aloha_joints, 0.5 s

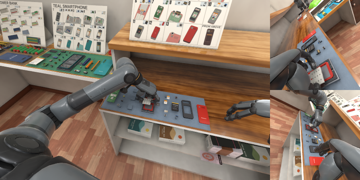R joints 10 63 10 133 95 -87 -18, 441 -239 144, -1 -1 -100, 43 90 -1, 96, tips 17 -13 122, 29 106 123, 6 107 125, -18 107 121. L joints 24 48 -24 121 71 -77 -23, 512 126 30, 5 2 -100, -30 95 0, 20, tips 17 -20 108, 26 -70 109, 6 -44 68, -13 -42 61. Torso joints 532. Base. Camera 124 31 507, 65 27 -71, 39 -92 0
[0.424, 0.834, -0.419, 2.110, 1.235, -1.338, -0.409, 0.21, 0.017, -0.020, 0.108, 0.026, -0.070, 0.109, 0.006, -0.044, 0.068, -0.013, -0.042, 0.061, 0.168, 1.098, 0.171, 2.325, 1.652, -1.527, -0.308, 1.00, 0.017, -0.013, 0.122, 0.029, 0.106, 0.123, 0.006, 0.107, 0.125, -0.018, 0.107, 0.121, 0.532, 0.000, 0.000, 0.000]

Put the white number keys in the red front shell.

[0.406, 0.821, -0.456, 2.140, 1.191, -1.323, -0.376, 0.05, 0.017, -0.023, 0.108, 0.026, -0.066, 0.108, 0.006, -0.044, 0.068, -0.013, -0.042, 0.061, 0.167, 1.098, 0.172, 2.325, 1.651, -1.526, -0.308, 1.00, 0.017, -0.013, 0.122, 0.029, 0.106, 0.124, 0.006, 0.107, 0.125, -0.018, 0.107, 0.121, 0.532, 0.000, 0.000, 0.000]
